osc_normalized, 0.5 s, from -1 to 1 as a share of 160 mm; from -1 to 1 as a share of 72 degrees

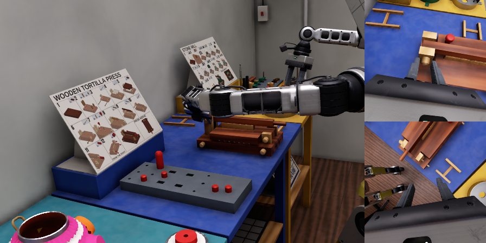R 521 -44 232, 0 34 -94, 100 0 -1, 56. L 651 304 118, 50 -50 -71, -79 -60 -13, 29. Base. Camera -711 977 643, 87 -36 -33, -41 -91 -9

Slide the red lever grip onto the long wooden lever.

[0.000, 0.000, 0.000, 0.000, 0.000, 0.000, -0.02, 0.022, 0.168, 0.182, -0.057, 0.012, 0.145, -0.03, 0.000, 0.000, 0.000]
